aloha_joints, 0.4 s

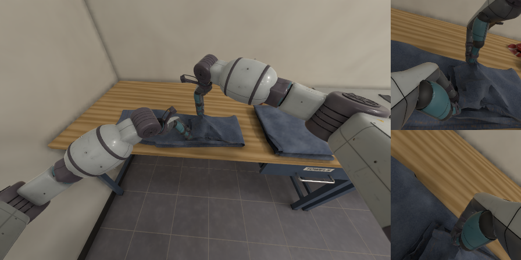R joints 112 22 -81 83 67 -83 52, 818 37 881, -33 -4 -94, 93 14 -33, 0, tips 19 53 153, 26 65 155, 3 61 155. L joints 65 47 -42 124 44 -69 91, 673 74 846, 0 -68 -74, -94 -26 24, 0, tips 19 -53 153, 28 -67 156, 5 -56 152. Torso joints 373. Base. Head 5 45. Camera 236 7 1325, 70 6 -71, 9 -100 0
[1.128, 0.814, -0.731, 2.163, 0.762, -1.197, 1.582, 0.00, 0.019, -0.053, 0.153, 0.028, -0.067, 0.156, 0.005, -0.056, 0.152, 1.951, 0.377, -1.412, 1.444, 1.164, -1.452, 0.909, 0.00, 0.019, 0.053, 0.153, 0.026, 0.065, 0.155, 0.003, 0.061, 0.155, 0.373, 0.000, 0.000, 0.000, 0.087, 0.785]

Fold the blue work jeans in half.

[1.113, 0.821, -0.726, 2.170, 0.760, -1.183, 1.585, 0.00, 0.025, -0.082, 0.140, 0.028, -0.044, 0.146, 0.006, -0.051, 0.149, 1.933, 0.377, -1.421, 1.444, 1.111, -1.418, 0.943, 0.00, 0.025, 0.082, 0.140, 0.029, 0.045, 0.146, 0.006, 0.050, 0.149, 0.373, 0.000, 0.000, 0.000, 0.088, 0.785]
